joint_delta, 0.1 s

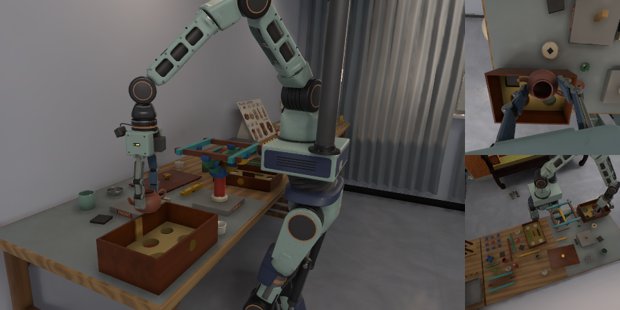R joints -72 42 -21 98 20 44 24, 319 427 941, 1 0 -100, 29 -96 0, 72. Torso joints 428. Base. Camera -245 1054 1273, 43 -87 -25, -89 -45 3

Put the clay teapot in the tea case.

R459504523488480495495490 B500500500
